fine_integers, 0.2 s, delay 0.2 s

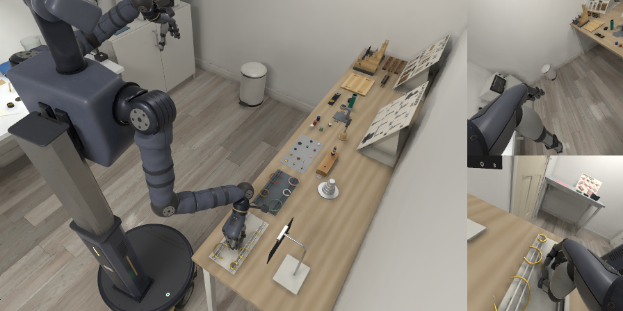R 91 -506 812, -10 -25 -96, -98 19 5, 0, tips 17 36 106, 19 58 108, 6 44 74, -10 41 66, -21 39 59. L 546 42 1322, 0 0 -100, -100 0 0, 96, tips 15 12 123, 21 -106 124, 4 -106 125, -13 -107 122, -28 -104 102. Base. Camera -421 -689 1945, 61 27 -74, 43 -90 3
9128,-50621,81229,18472,-22261,1898,16,1731,3571,10602,1852,5817,10754,583,4358,7390,-952,4053,6585,-2112,3892,5929,54644,4232,132176,22212,-22214,-7,9600,1505,1199,12308,2111,-10564,12424,399,-10618,12530,-1255,-10690,12154,-2815,-10436,10223,0,0,0

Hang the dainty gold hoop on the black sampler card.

8952,-50832,80346,18475,-22268,1912,0,1733,3576,10601,1848,5793,10741,571,4381,7408,-954,4057,6600,-2090,3893,5930,54630,4229,132183,22214,-22214,-4,9600,1503,1196,12309,2112,-10564,12425,398,-10617,12531,-1257,-10692,12153,-2816,-10435,10223,17,-2,0
